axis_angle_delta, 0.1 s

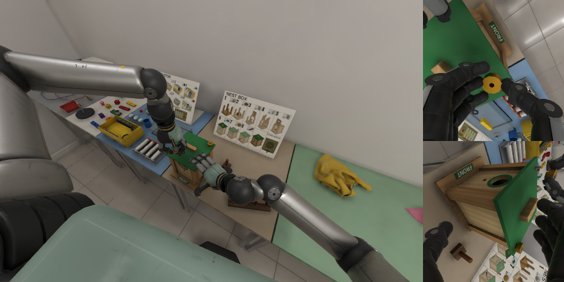R 405 165 196, 41 68 -61, 31 53 79, 109, tips 0 -64 145, 23 63 147, 0 63 147, -23 63 147. L 436 305 238, 6 3 -100, -65 76 -1, 20, tips 0 18 144, 23 -14 145, 0 -20 147, -23 -13 145. Base. Head 20 48. Camera 129 29 729, 62 22 -75, 34 -94 0

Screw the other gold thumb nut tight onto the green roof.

right position: 0.1 1.8 -1.2; rotation: -0.06 0.01 -1.00 1.7; gripper: 11.0; thumb: 0.0 0.0 0.0; index: 0.0 0.0 0.0; middle: 0.0 0.0 0.0; ring: 0.0 -0.1 0.1
left position: 0.3 1.5 0.1; rotation: -0.06 -0.04 1.00 22.2; gripper: 0.5; thumb: 0.0 -0.6 -0.2; index: 0.0 0.0 0.0; middle: 0.0 1.0 -0.3; ring: 0.0 0.0 0.0
base: 0.0 0.0 0.0
